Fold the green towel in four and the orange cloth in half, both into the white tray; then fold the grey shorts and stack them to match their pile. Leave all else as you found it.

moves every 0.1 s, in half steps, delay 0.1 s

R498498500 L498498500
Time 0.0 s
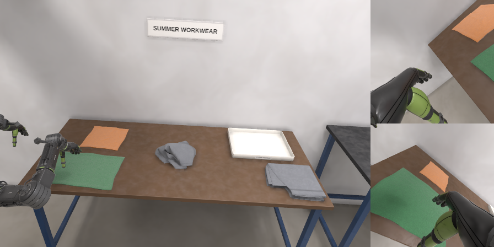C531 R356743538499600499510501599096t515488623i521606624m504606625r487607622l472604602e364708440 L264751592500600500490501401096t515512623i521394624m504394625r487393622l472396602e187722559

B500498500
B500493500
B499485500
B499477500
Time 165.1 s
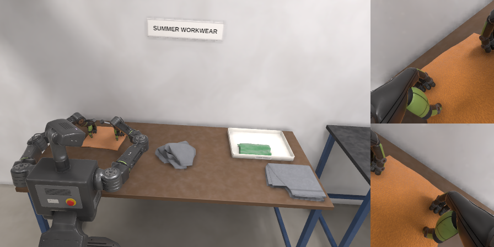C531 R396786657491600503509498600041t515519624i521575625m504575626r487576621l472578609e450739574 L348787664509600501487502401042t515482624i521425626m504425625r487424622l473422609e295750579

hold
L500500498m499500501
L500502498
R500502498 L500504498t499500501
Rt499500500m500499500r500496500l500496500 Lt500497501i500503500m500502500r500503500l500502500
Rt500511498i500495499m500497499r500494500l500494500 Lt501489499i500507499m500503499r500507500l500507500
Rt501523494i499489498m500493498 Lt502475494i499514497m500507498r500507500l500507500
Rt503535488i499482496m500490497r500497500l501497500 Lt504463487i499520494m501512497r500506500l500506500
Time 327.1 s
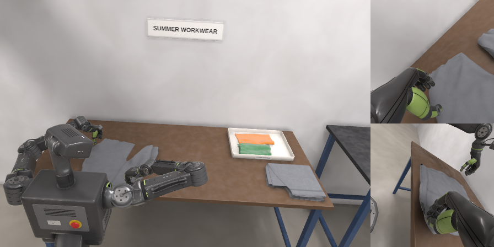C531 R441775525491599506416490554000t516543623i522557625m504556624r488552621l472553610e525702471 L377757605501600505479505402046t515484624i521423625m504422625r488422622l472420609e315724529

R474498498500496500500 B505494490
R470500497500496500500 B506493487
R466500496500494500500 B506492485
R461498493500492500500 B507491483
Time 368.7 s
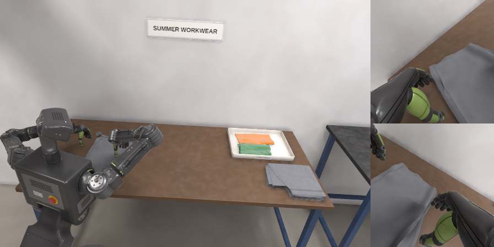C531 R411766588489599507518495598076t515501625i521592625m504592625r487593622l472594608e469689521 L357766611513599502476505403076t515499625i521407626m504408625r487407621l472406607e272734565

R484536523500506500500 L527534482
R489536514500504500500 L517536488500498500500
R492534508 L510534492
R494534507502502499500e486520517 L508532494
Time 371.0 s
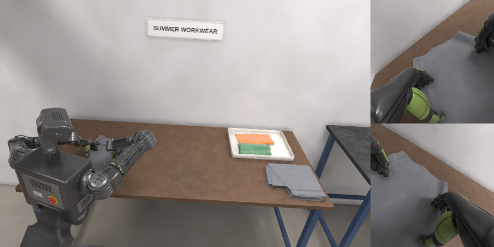C531 R406786595489599506523496597076t515501624i521592625m504593625r488593622l472594608e463702530 L363786607512599501477504403076t515499624i521407626m504408625r488407621l472406607e276742565

L500504498t501499500
Rt500500501r499501500 Lr499500500
hold
Lr499500501
hold
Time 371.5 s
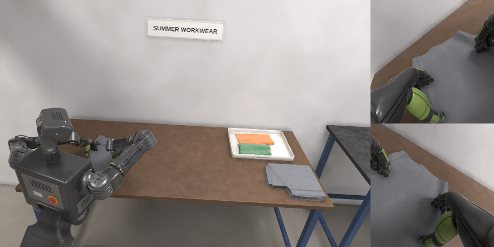C531 R406786595489599506523496597076t515502625i521592625m504593625r487593622l472594608e463702530 L363786607512599501477504403076t515499624i521407626m504408625r488407622l472406607e276742565

R500504498t501499500
R500506498500500500500t501500500i500498500r500496500l500497501 Lt500498500r500504500l500503501
Rt500506500i500496500m500498500r500493500l501494502 Lt500492500i500503500m500502500r500506500l500505502
Rt501514501i499492501m500496500 Lt500484500i499507500m500504500
Rt501528498i499485500m500492499r500495500l500496501 L500504498t501471498i499515500m500509499r500504500l500503501
Rt502540493i499479498m500488499r500496500l500497500 Lt502459493i499521499m500514499r500504500l500504500
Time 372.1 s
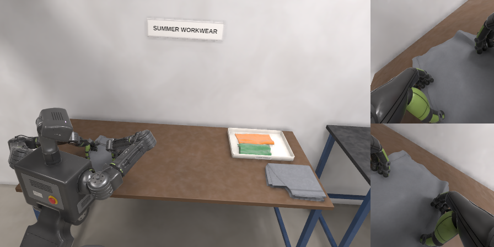C531 R406786595489599506523497597066t515507625i521586626m504590625r487588621l473588609e463703530 L363786607512599501477504403066t515492624i521412626m504410625r488412622l472410609e276742565

Rt502537491i500480497m500487499r500493500l500495500 Li500518498m500514499r500508500l500508500
Ri500485497m500487499r501489500l499493500 Lt501483495i500512498m500512499r500510500l500507500
Rt500502499i500496499m500493499r501493500l499496500 Lt500503501i500501499m500505500r500505500
Rt499484505i500506501m500499501r500497500l500498500 L501502494t499518505i500494501m500500501l500502500
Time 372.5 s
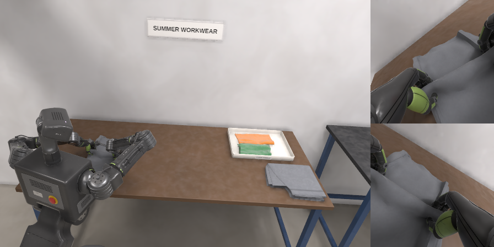C531 R406787595489599506523496597013t517543618i521566624m504576624r487579621l472581610e463703530 L363787607512599501477504403014t517457618i520432624m504424624r488421622l472419609e276743564

R501502496502500500500t498471506i500514502m500506501r500503500l501503500 Lt498529506i501487502m500494502r500497500l500497500
Ri500511502m500503502r500499500l501500500 L501502496500500500500t498523504i501492501m500498501r499500500l500500499
Rt499481502m500503501r501500500l500500499 Lt499519501i501495500m500497501l500499500
Rt499488501i500498500m499499501r500496500l500497500 Lt499511501i500502500m500501501r500503500l500503500
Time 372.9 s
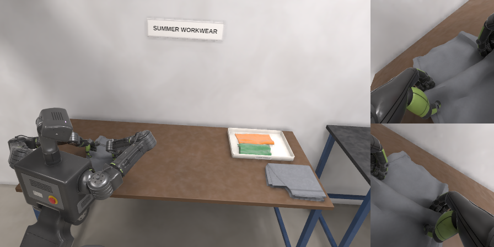C531 R406786595489599507523495597044t516520624i521579626m504578625r487580621l473581610e463703530 L363786607513599502477505403044t515481624i521422625m504422625r487420622l472419609e276743564

Rm499499501l500498500 Lm500502500
Rt499500501i500496500m500496501r500495500l500496500 L501506496500500500500t500493500m500501500r500505500l500506500
Rt500516498i500493499m500497499r500494500l500495500 Lt501476496i499509499m500504499
Rt502533492i500485497m500493498l500495500 Lt503462490i499516497m500508498
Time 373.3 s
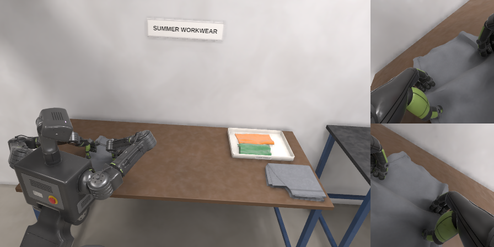C531 R406786595489599507523496597046t516515625i521575626m504576626r487576622l473578609e463703530 L363786607513599502477504403046t515484625i521424625m504423625r487424622l472423609e276743564

R503506497502500499500t504544484i500479494m500488496r500495500l500495500 Lt504459484i499521494m500512497r500504500l500503500
Rt503534486i500482495m500488497r500494500l500494500 Lt503471487i500517495m500513497r500506500l500506500
Rt502517493i500487496m500490498r500492500l500493500 L501502494500500500500t502486494m500510498r500507500l500507500
Rt501511496i499488497r500492500l500494500 L499502494t501491497i500512497m500507499r500507500l500506500
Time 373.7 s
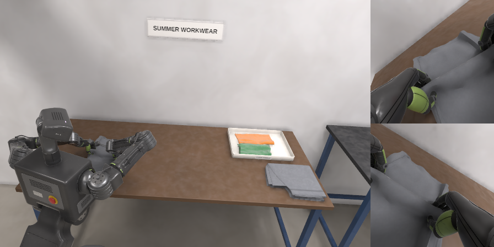C531 R406787595490599508523494597005t517545618i521564623m504567623r487570622l472570609e463703530 L363787607513599502477505403005t517453617i520434624m504433623r487430622l472428609e276743564

Rt501509497i499489497m500493499r500492500l500495500 L499502496500500500500t501492497i500512497r500506500l500505500
Rt500509497i499489497r501496499l500496500 Lt501490496i500513497m500506499
Rm500494499r501495498l500497500 L501504496500500500500t501488495i500514496m500507499r500504500l500503500
Rt501513494i500487496m501493498r501495498l500497500 Lt501484493i499516495m500508498
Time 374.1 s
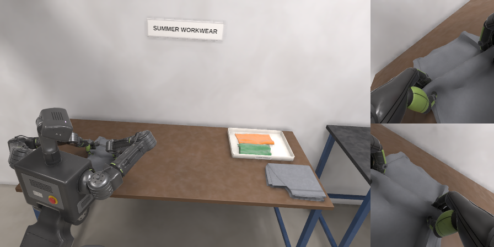C531 R406787595490599508523494597006t517543620i521563624m504565624r487566622l472564609e463703530 L363786607513599503477506403005t517455619i521435625m504435624r487435622l472434609e276743564

Rt502521489i500483494m501490497 Lt502479489i499520493m500510497r500504500l500502500
Rt502523488i499482493 L501504496500500500500t502478489l500502500
R501502496500500500500t502524488i499481493m500490497r500496499 Lt503478488i500521493m500510497
Rt502525487i499480493m500489497l500499500 L499504496t503477487i500522492m501511496r501504499l500502500
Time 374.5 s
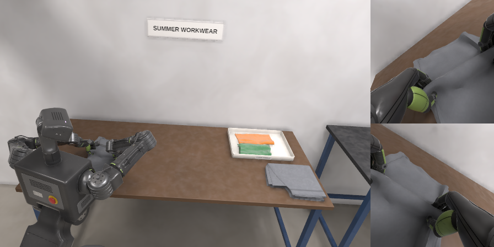C531 R406787595490599509522494597004t517544620i521562625m504563624r488565621l472562609e463703530 L363786607513599504477507403003t517454619i521435625m504436625r487437623l472437609e276743564

Ri499479492m500489496r500496499l500498500 Lt503477487i499523492l501502500
Rt502526486i498478492m500488496r500496499l500497500 Lt502476486i499523491m500511496r500504499
Ri498478491r500496499 Lm500511496
R501504496502500500500 Ll500501500
Rt503527485i499477491m501487496r501496499e498500501 Lm500511496
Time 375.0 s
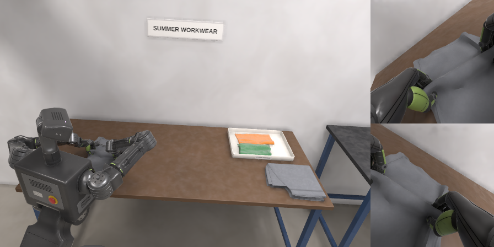C531 R406786595490599509522493597003t517544620i521562625m503563625r487563621l472559609e463703530 L363786607514599504477507403003t518454619i522435626m504437625r487439622l473439609e276743564

Rm501487495r501496499l500499500 Lt502475486
Li498523491r501503499
Rt502529484m501487495r500496499l500499500 Li498524491m501512496l500501500
hold
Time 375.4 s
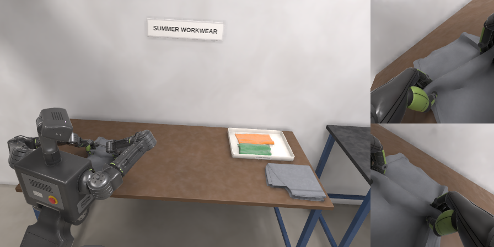C531 R406786595490599510522492597003t519543621i525561626m504562625r488562621l472558609e463703530 L363786607514599504477507403003t517454620i520435626m504437625r487439622l473440609e276743564

Lr500503500
Ri495477490m500486494r500496499l500499500 Lt503474485m500512495r500503500l500501500
Li501525490
Lr500503499
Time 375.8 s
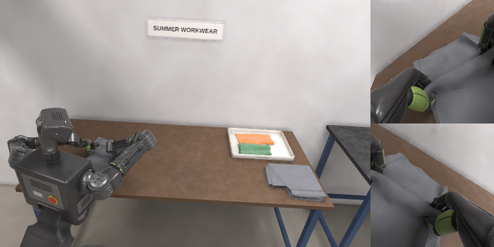C531 R406786595490599510522492597003t519543621i531560625m504562626r487561621l472557609e463703530 L363786607514599504477507403003t517454620i519435626m504438625r487440623l473441609e276743564

Rt501530483i489480491
hold
Ri491478491r501496499
Ri497476490 L499506496500498502500
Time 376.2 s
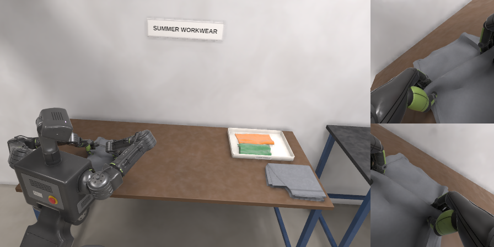C531 R406786595490599510522492597003t516544621i523562626m504562626r487561621l472556609e463703530 L363786607514599504477507403003t517454620i519435626m504438625r487441622l473441609e276743564

hold
Rl501499500 Lm501512495
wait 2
R501504496 L501504496
R501502496
R501500496 L501500496
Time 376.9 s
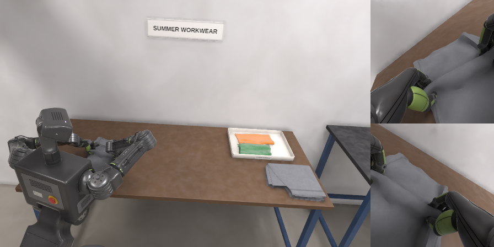C531 R406786595490599510522492597003t518543621i529560626m504562626r488561621l473555609e463703530 L363786607513599504477507403003t517454620i519435626m504438625r487441622l473441609e276743564

R501498496 L499498496
R501492496m501485494 L501494496
R501488496 L501488496
R500484498 L501484496
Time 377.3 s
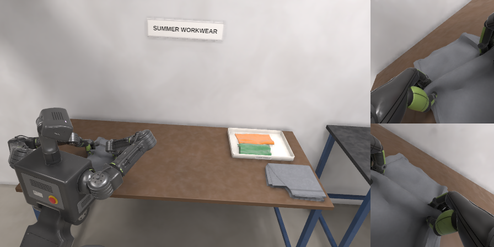C531 R406785595490599509522493597002t518543621i530559626m504562626r488561621l473555609e463702530 L363785607513599504477507403002t517454620i519435626m504438625r487441622l473441609e276743564

R500480498t503531482 L500480498r500503499
R501476496r500496499 L500476498
R501472496 L500474498
R503468497500502500500 L501468496500502500500
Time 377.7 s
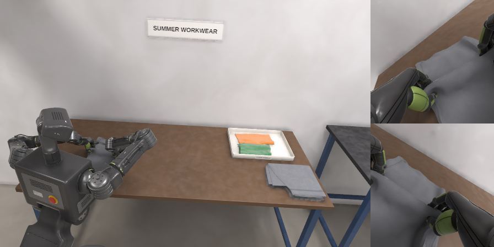C531 R406781595490599509522493597002t518543621i530559626m505562626r488560621l473555609e464699529 L363781607513599504477507403002t517454620i519435626m504438625r487442622l473441609e276741565

R503462497r500495498e500472492 L503462497
R503452495502502500500e501466488 L503452495502502499500e500478508
R502446492l500499500e504464484 L504446493
R503440488r501496499e504462482 L504440493502502500500
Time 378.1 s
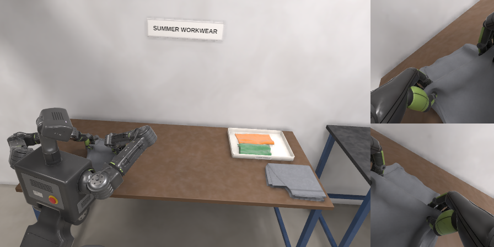C531 R407772594490599510524492597002t518543621i530559626m505562626r487560621l473555609e464693526 L364772606514599504476508403002t517454620i519435626m504438625r487442622l473441609e276737566

R507434489500502500500 L506436493
R507432489 L508434492
R507432489502502500500 L508432492502502500500
R507436489r500495498 L508434492
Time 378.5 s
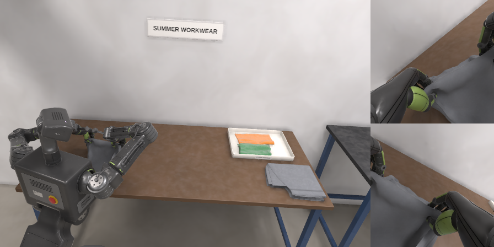C531 R408758592490599511525492596002t518543621i530559626m505562626r488560621l473554609e466685522 L365758605514599505475508404002t517454620i519435626m504438625r487442622l473441609e278732569

R507438489502502499500e503464476 L508436492502502500500
R509440488502502499500e502464476 L508442492502502500500
R509440488502504499500e503470476 L510442494502504499500
R511444488502504500500e505476477 L512444493502504499500
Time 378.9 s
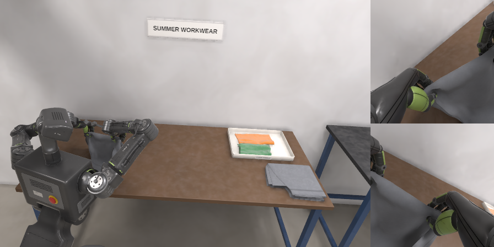C531 R409745590491599513527490596002t518543621i530559626m505562626r487559621l473554609e467677516 L367745604514599506473510404002t517454620i519435626m504438625r487442622l473441609e282728572

R513446489502504500500e508476475 L514444493502504500500
R515446489e508478475 L516446493502502500500
R515448487502502499500 L516448493502502500500
R515450487502502499500 L516452491504502499500
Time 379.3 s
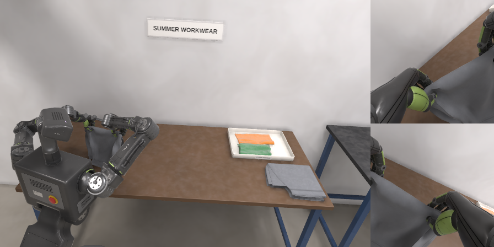C531 R412735588492599514529489595002t518543621i530559626m505562626r487559621l473554609e468673511 L370734603515599507471511405002t517454620i519435626m504438625r487442622l473441609e287723575

R515452489502502499500 L516452491504504499500
R515456489502504500500 L516456493
R515458489502504500500 L514458493
R514462491 L514462493502502500500t503474485
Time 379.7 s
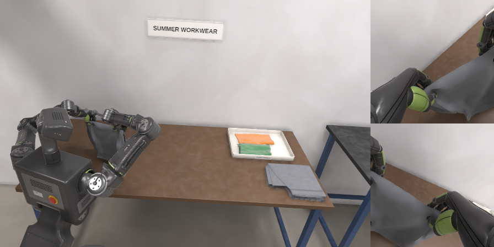C531 R415725587492598516531487594002t518543621i530559626m505561626r487559621l473554609e470670506 L373725602515598508469513406002t517454620i519435626m504438625r487442622l473441609e292718577

R512464491502502499500e503486480 L514464493
R511468490 L513468495502502499500
R509474490 L510474494
R505482495 L505484497
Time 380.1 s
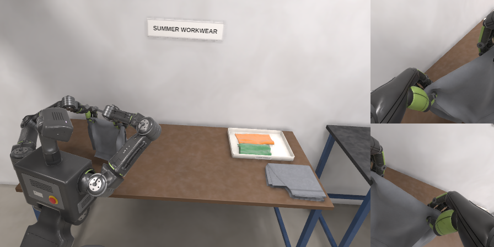C531 R417719585493598517532486594002t518543621i530559626m505562626r487559621l473554609e471668503 L376719601516598509468514406002t517454620i519435626m504438625r487442622l473441609e295715579

L502492499
R500498498
hold
hold
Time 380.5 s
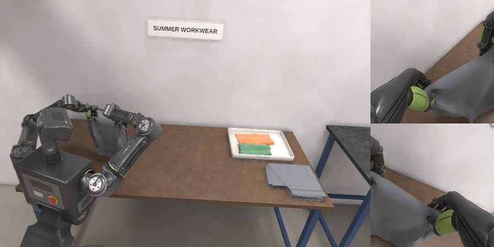C531 R418719585493598517532486594002t518543621i530559626m505562626r487559621l473554609e471668502 L376718601516598509468514406002t517454620i519435626m504438625r487442622l473441609e296715579

hold
hold
hold
hold
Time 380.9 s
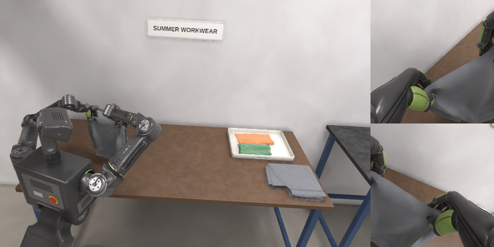C531 R418719585493598517532486594002t518543621i530559626m505562626r487559621l473554609e471668502 L376718601516598509468514406002t517454620i519435626m504438625r487442622l473441609e296715579

hold
hold
hold
hold
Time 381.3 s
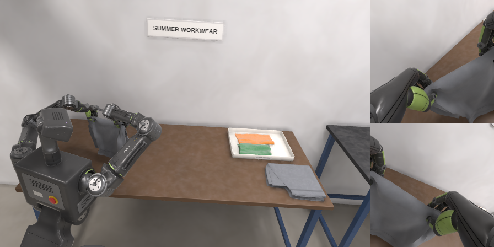C531 R418719585493598517532486594002t518543621i530559626m505562626r487559621l473554609e471668502 L376718601516598509468514406002t517454620i519435626m504438625r487442622l473441609e296715579

hold
hold
B500497501
B500492502
